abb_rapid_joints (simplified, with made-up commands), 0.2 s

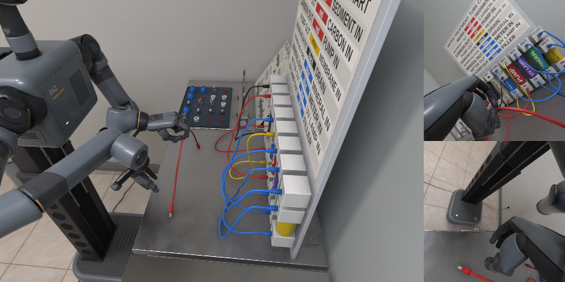R joints 33 80 -47 142 89 -67 -83, 386 -156 113, 43 3 -90, -72 61 -33, 29, tips 17 24 124, 26 69 125, 6 70 124, -15 70 121. L joints 17 7 -60 114 -53 -96 65, 481 -12 207, 55 16 -82, -80 -20 -57, 0, tips 17 -37 107, 24 -51 109, 6 -45 63, -14 -42 56. Torso joints 767. Base. Camera 661 -669 791, -10 74 -67, 99 10 -3
T_ROB_R: MoveAbsJ [33.4,80.0,-46.8,142.4,89.0,-66.9,-83.3], v10, fine, tool0;
T_ROB_R: g_MoveTo 29.3;
T_ROB_R: Set_thumb [17.0,23.8,123.6];
T_ROB_R: Set_index [25.6,69.5,124.6];
T_ROB_R: Set_middle [5.6,69.8,124.0];
T_ROB_R: Set_ring [-14.6,70.0,120.8];
T_ROB_L: MoveAbsJ [17.1,7.1,-60.4,114.5,-52.7,-95.8,64.9], v10, fine, tool0;
T_ROB_L: g_MoveTo 0.0;
T_ROB_L: Set_thumb [17.2,-37.3,107.2];
T_ROB_L: Set_index [24.2,-50.7,109.0];
T_ROB_L: Set_middle [5.6,-45.2,63.3];
T_ROB_L: Set_ring [-13.5,-42.5,56.2];
Set_torso [767.3];
Set_base [0.0,0.0,0.0];

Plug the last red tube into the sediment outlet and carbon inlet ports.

T_ROB_R: MoveAbsJ [33.8,78.8,-47.5,140.6,89.2,-67.7,-84.1], v40, fine, tool0;
T_ROB_R: g_MoveTo 29.4;
T_ROB_R: Set_thumb [17.0,24.2,123.3];
T_ROB_R: Set_index [25.7,69.3,124.5];
T_ROB_R: Set_middle [5.6,69.7,124.0];
T_ROB_R: Set_ring [-14.9,70.2,120.8];
T_ROB_L: g_MoveTo 0.6;
T_ROB_L: Set_thumb [18.6,-48.6,101.1];
T_ROB_L: Set_index [23.3,-39.8,101.7];
T_ROB_L: Set_middle [5.6,-45.2,63.2];
T_ROB_L: Set_ring [-13.4,-42.1,56.9];
Set_base [-0.1,0.0,0.0];
